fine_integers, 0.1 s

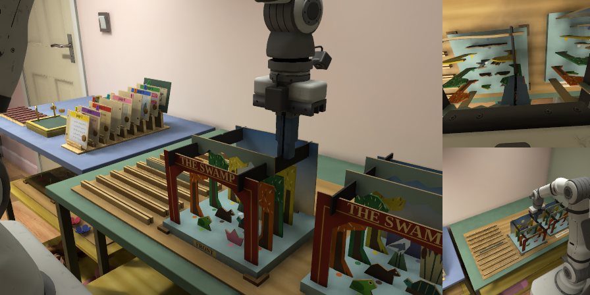R 527 -71 184, -1 0 -100, 4 -100 0, 2. Base. Camera 21 -421 411, 67 66 -34, 70 -71 -1
52729,-7148,18447,31380,557,-121,198,0,0,0

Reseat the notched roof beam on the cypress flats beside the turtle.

52621,-7148,18625,31451,558,163,27,0,0,0
